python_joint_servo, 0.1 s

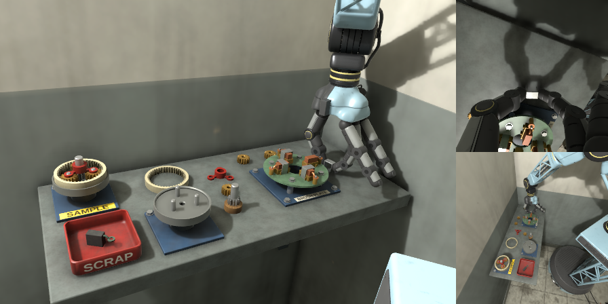R joints -58 44 -39 104 35 46 119, 627 309 28, -2 -4 -100, -47 -88 5, 19, tips 0 -22 176, 30 122 159, 0 20 179, -30 123 158. Torso joints 493. Camera -152 310 411, 85 26 -46, 33 -94 7
arm.servo_j([-1.006, 0.774, -0.675, 1.822, 0.608, 0.809, 2.079])
arm.gripper.move(0.019)
arm.move_thumb(0.000, -0.022, 0.176)
arm.move_index(0.030, 0.122, 0.159)
arm.move_middle(0.000, 0.020, 0.179)
arm.move_ring(-0.030, 0.123, 0.158)
torso.move(0.493)

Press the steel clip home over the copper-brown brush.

arm.servo_j([-1.006, 0.773, -0.676, 1.821, 0.607, 0.812, 2.080])
arm.gripper.move(0.000)
arm.move_thumb(0.000, 0.008, 0.160)
arm.move_index(0.030, 0.119, 0.161)
arm.move_middle(0.000, -0.026, 0.151)
arm.move_ring(-0.030, 0.119, 0.161)
